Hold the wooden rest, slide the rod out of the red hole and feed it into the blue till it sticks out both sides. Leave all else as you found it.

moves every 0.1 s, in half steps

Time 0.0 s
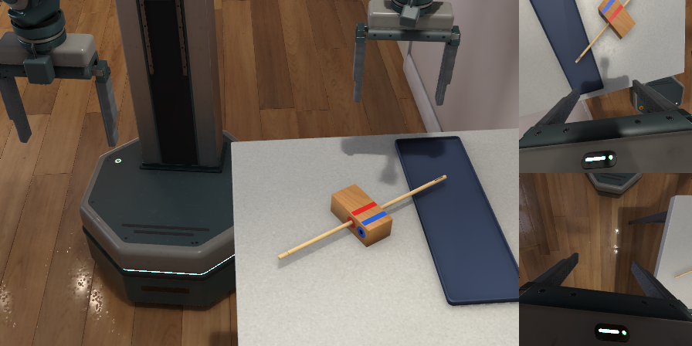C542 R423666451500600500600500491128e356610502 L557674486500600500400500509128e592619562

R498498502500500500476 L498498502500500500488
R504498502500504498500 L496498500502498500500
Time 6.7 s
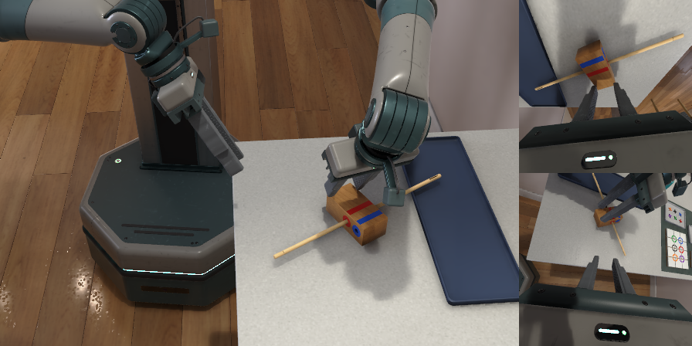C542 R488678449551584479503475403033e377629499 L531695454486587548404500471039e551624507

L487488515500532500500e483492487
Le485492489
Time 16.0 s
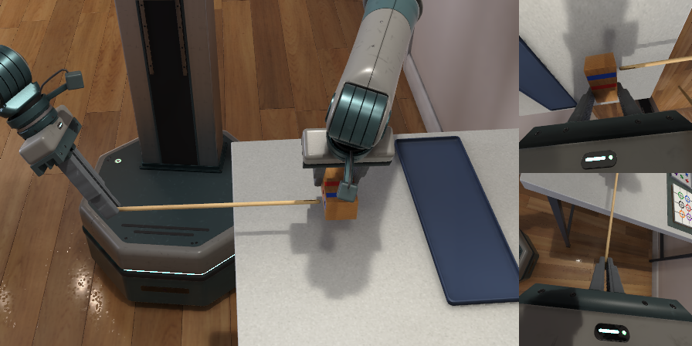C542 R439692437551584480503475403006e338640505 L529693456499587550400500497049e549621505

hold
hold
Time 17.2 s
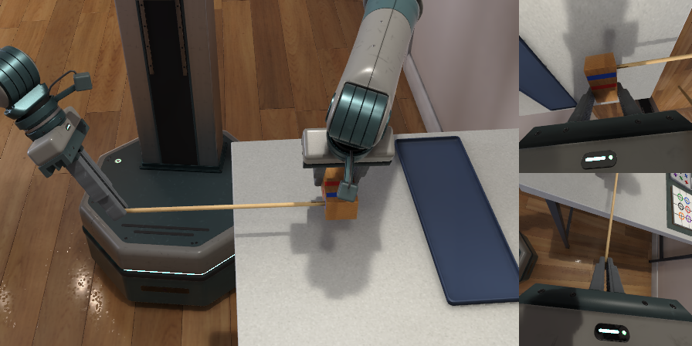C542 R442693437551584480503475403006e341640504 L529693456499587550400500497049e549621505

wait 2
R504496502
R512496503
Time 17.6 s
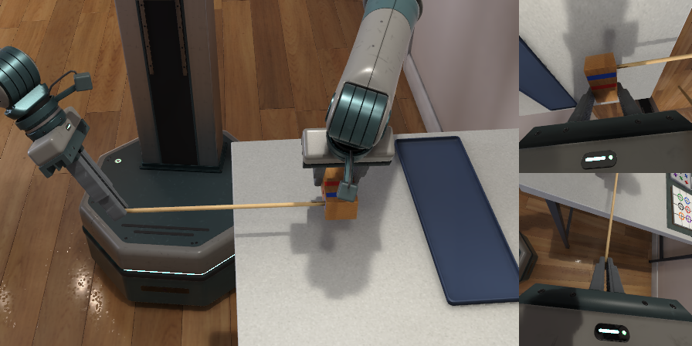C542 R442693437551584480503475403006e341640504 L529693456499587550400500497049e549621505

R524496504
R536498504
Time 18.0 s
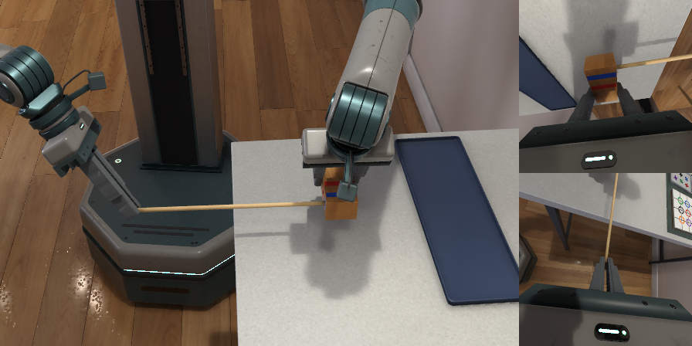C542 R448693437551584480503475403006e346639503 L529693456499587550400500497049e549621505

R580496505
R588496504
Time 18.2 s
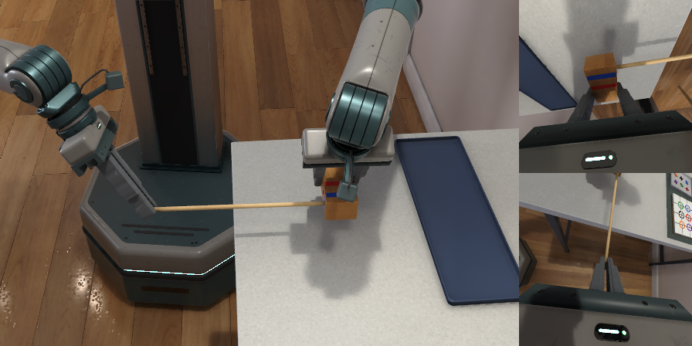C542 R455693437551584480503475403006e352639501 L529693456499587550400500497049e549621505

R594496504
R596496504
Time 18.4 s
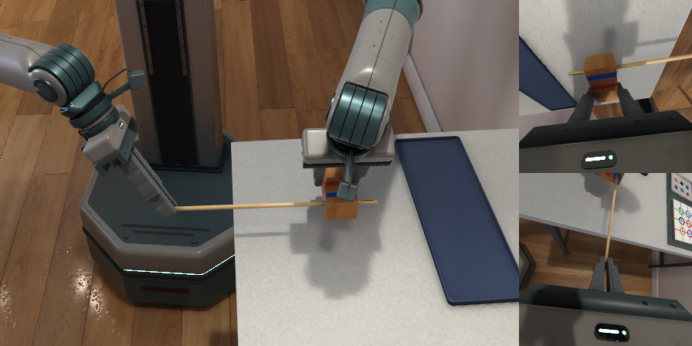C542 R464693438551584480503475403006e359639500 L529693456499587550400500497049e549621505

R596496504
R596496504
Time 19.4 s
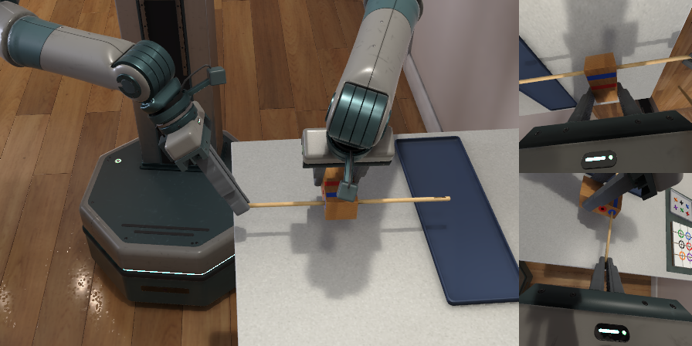C542 R490692438551584480503475403006e385637500 L529693456499587550400500497049e549621505

R498498504500500498530
hold
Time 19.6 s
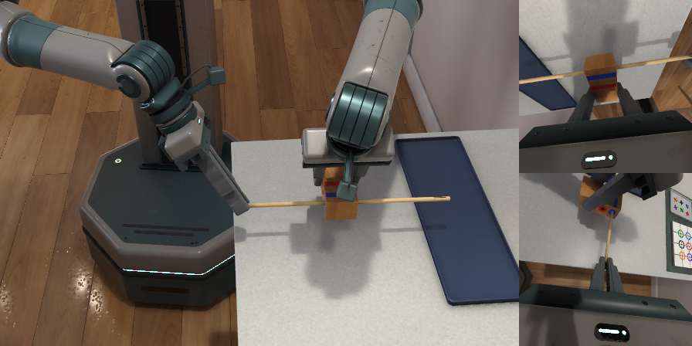C542 R490692438551584480503475403007e385637500 L529693456499587550400500497049e549621505

hold
R498496502
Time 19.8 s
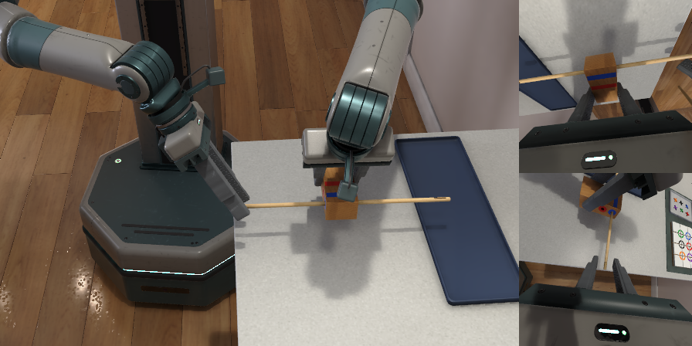C542 R490692438551583480502475403036e385638500 L529693456499587550400500497049e549621505

R498494502
R496492504
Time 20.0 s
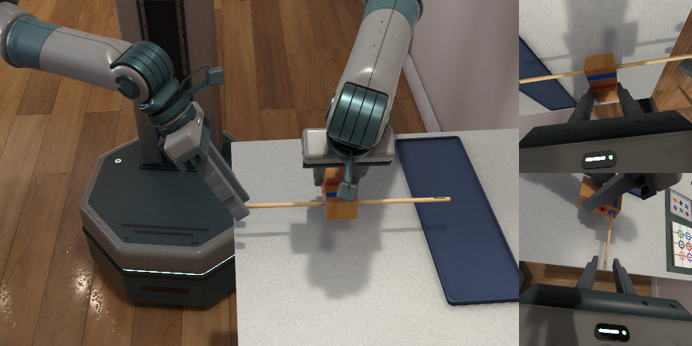C542 R490692438551583480502475403036e385637500 L529693456499587550400500497049e549621505

R491480507
R485466511
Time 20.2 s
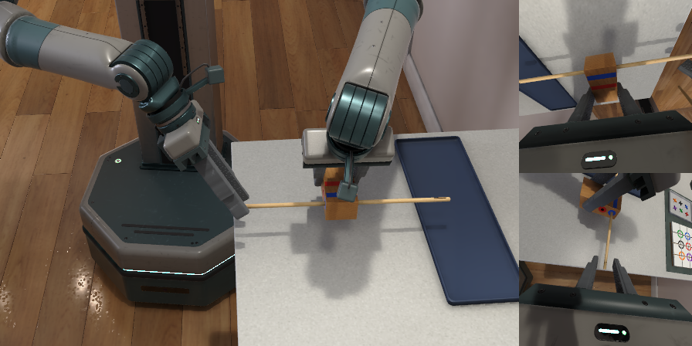C542 R490691439551583480502475403036e384637500 L529693456499587550400500497049e549621505

R479446517
R475428520
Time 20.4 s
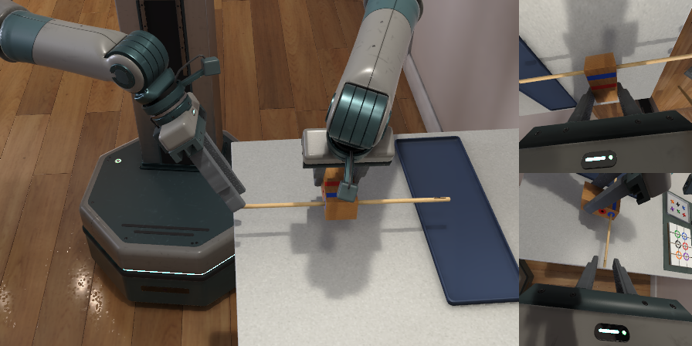C542 R488687440551583479502475403036e382635500 L529693456499587550400500497049e549621505

R472412524 L500498502500496500500
R472404526 L502500500500490500500
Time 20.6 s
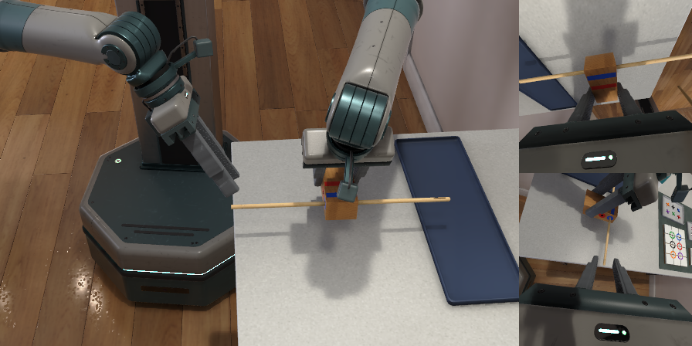C542 R486680441551583479502475403036e378630499 L529693456498586550400500497049e549621505

R478410527 L504504498500482500500
R482424523 L508508495498472500500
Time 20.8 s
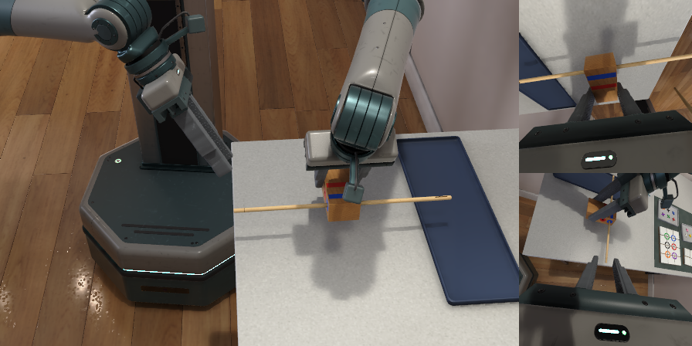C542 R484671444551583479502475403036e375626499 L529693456496586550400500492049e549622505

R489448517 L511510493498466500500
R493470510 L513512491498462500500
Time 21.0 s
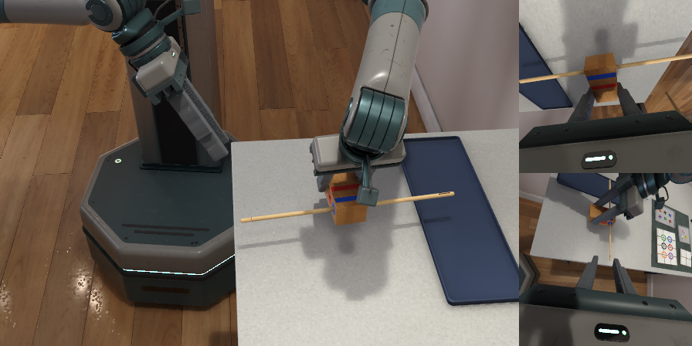C542 R483666445551583479502475403036e374622499 L530695455491587549402500481049e550623506

R496486506 L513512491498460500500
L513514491500458500500
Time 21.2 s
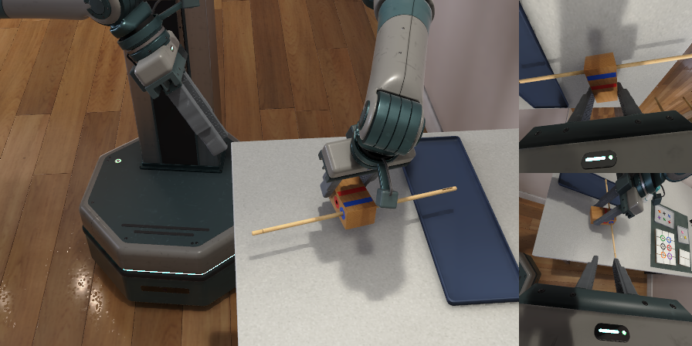C542 R483665445551583480502475403036e374622499 L532696454485587547405500470049e551624506

R498496504 L511516491500462500500
L511518493498468500500
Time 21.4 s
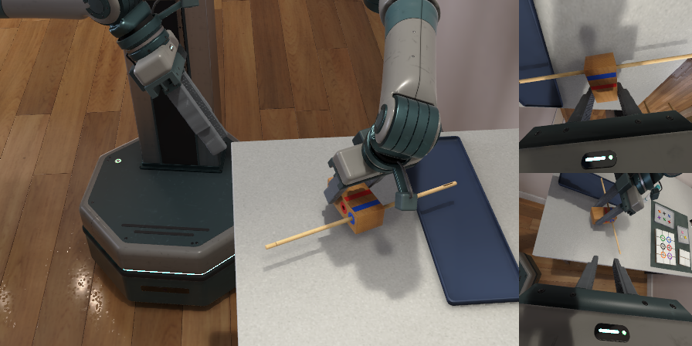C542 R482665445551583480502475403036e373622499 L533698453478587545409500458049e552626507

L506522494498476500500
L504524498
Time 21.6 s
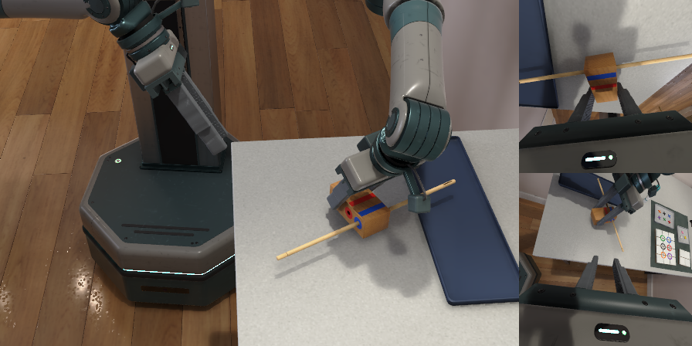C542 R483664446551583480502475403036e373621499 L534700452475587543413499450049e553627508

L500522500500492500500e487510491
L498516502e485510487
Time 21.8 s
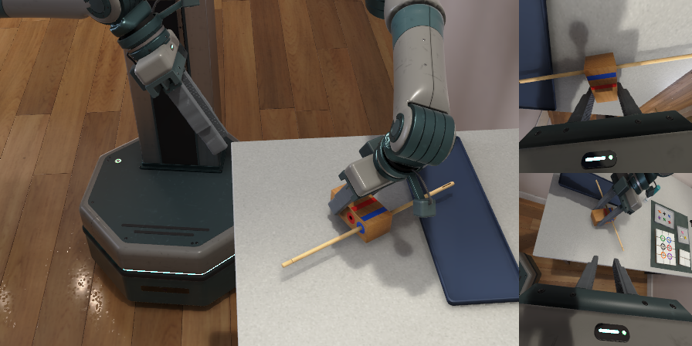C542 R483664446551583480502475403036e373621499 L534703452473587542415499448049e553629508

L498508502e487510489
L498502504e490508493
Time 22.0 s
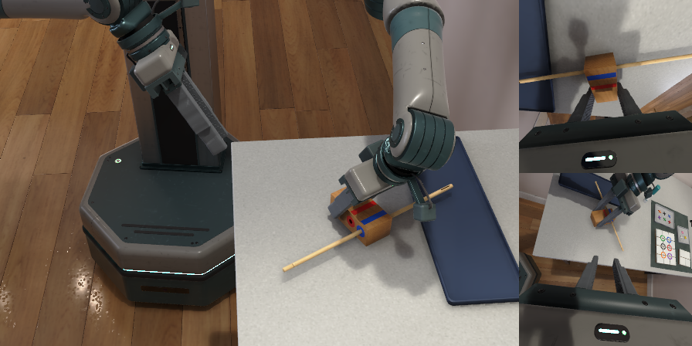C542 R483665445551583480502475403036e374622499 L534704452473587542415500447049e552629508

L500500504
hold
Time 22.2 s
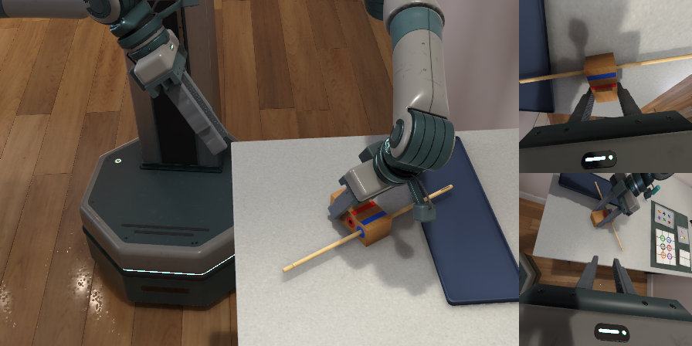C542 R483664446551583480502475403036e374621499 L534704452473587542415499447049e553629508

hold
hold
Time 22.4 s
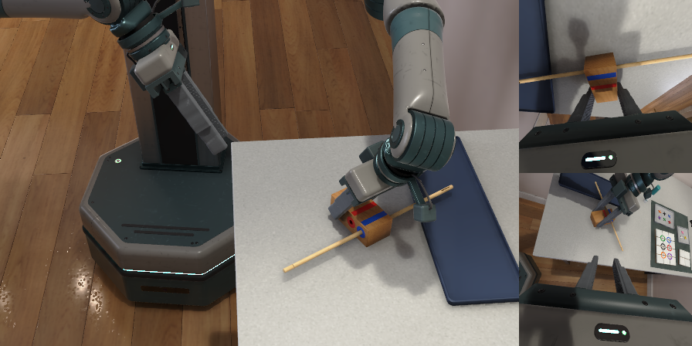C542 R483664446551583480502475403036e374621499 L534704452473587542415499447049e553629508

L498496502500500500530
hold
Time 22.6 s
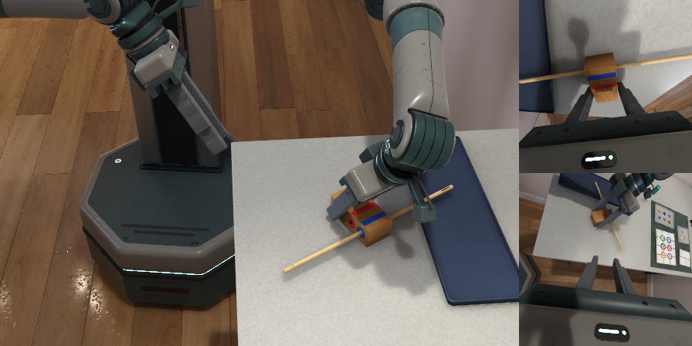C542 R483664446551583480502475403036e373621499 L534704451473587542415499447073e552629508

hold
L498498504
hold
L500492502
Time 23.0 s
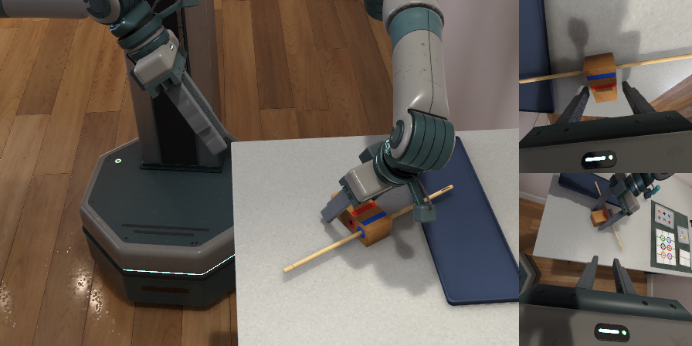C542 R483664446551583480502475403036e373621499 L534704452473587542415499447079e552629507

L500484500
L504466494
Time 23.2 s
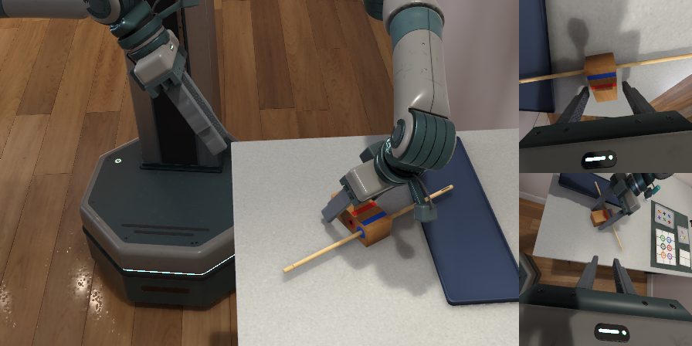C542 R483664446551583480502475403036e373621499 L534704451473587542415499447079e552629507

L507446488
L511422483
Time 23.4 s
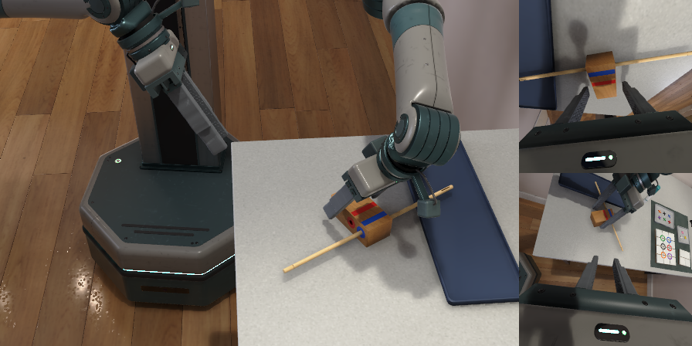C542 R483664446551583480502475403036e373621499 L535700450473587542415499447079e551627507

L511406481
L509398485
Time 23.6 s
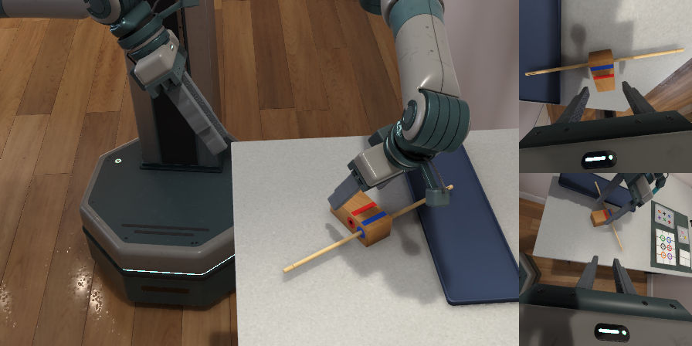C542 R483664446551583480502475403036e373621499 L536692448473587542415499447079e549624505

L507398488
L505416492
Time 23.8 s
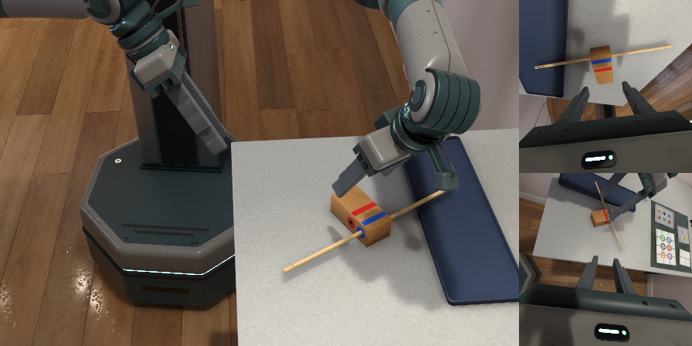C542 R483664446551583480502475403036e373621499 L537683446473587542415499447079e546621504

L502440496e453474479
L500468500
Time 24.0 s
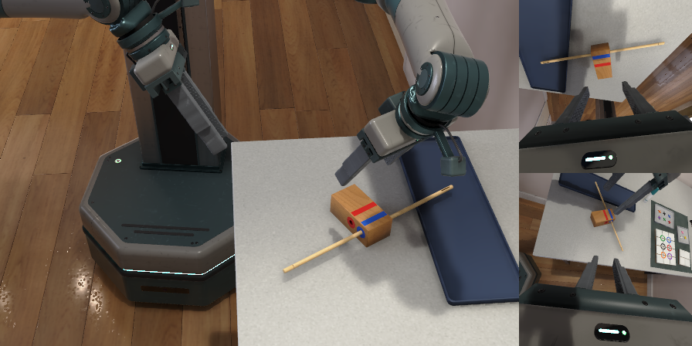C542 R483664446551583480502475403036e374621499 L538677445473587542415499447079e543618502

hold
R498496502
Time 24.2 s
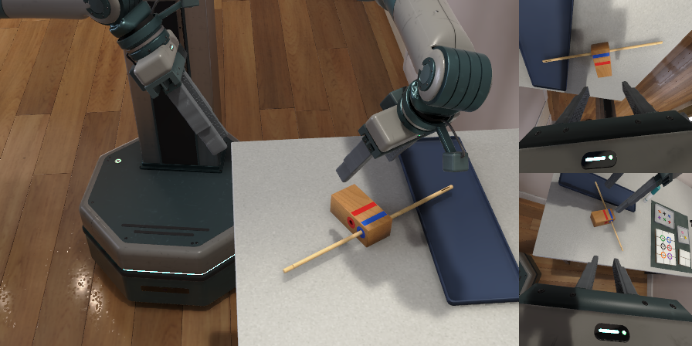C542 R483664446551583480502475403036e374622499 L538675445473587542415499447079e541616501

hold
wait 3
L495498508
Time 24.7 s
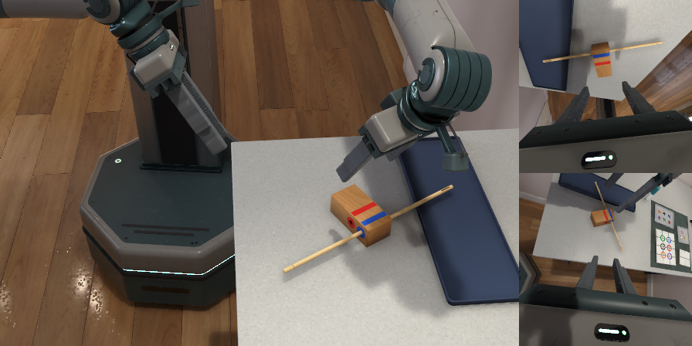C542 R483664445551583480502475403036e374622499 L538675445473587542415499447079e541616501

hold
L495498508
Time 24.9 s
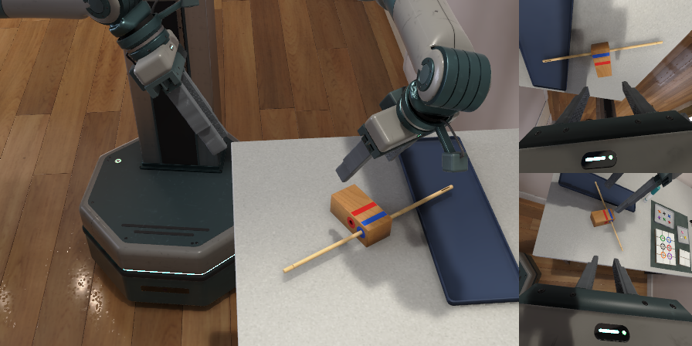C542 R483664445551583480502475403036e374622499 L538675445473587542415499447079e542616502

hold
hold
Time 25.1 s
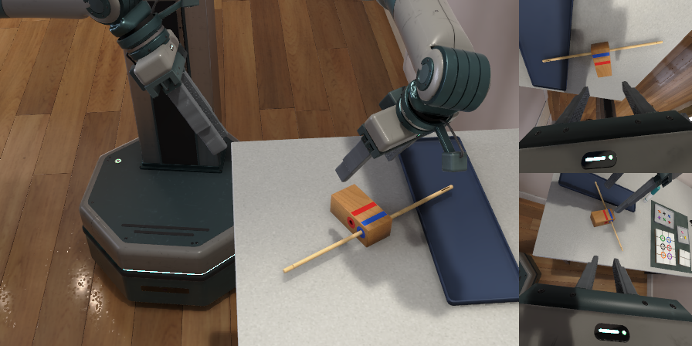C542 R483664445551583480502475403036e374622499 L538675445473587542415499447079e542616502

hold
hold
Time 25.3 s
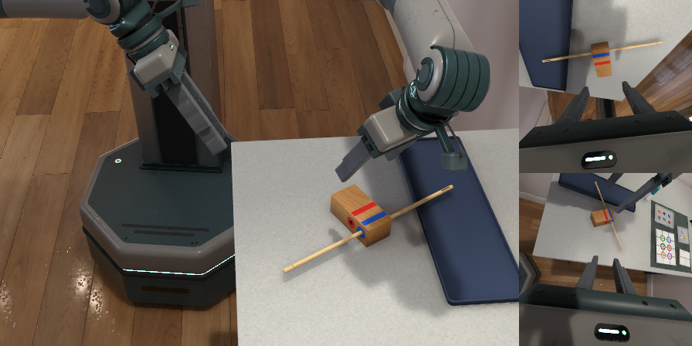C542 R483664445551583480502475403036e374622499 L538675445473587542415499447079e542616502

hold
hold
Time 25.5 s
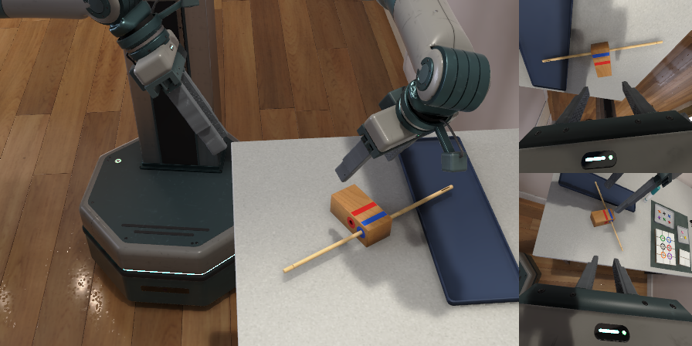C542 R483664445551583480502475403036e374622499 L538675445473587542415499447079e542616502

hold
hold
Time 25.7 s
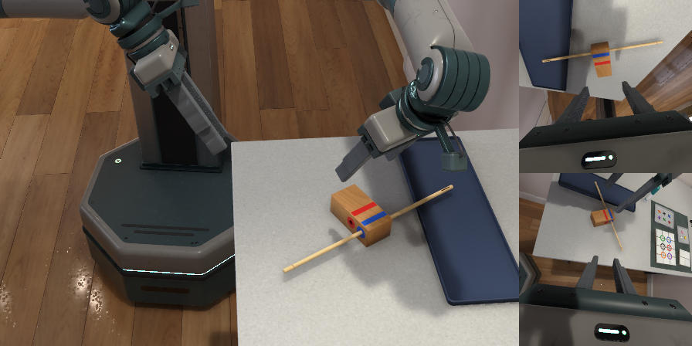C542 R483664445551583480502475403036e374622499 L538675445473587542415499447079e542616502

done
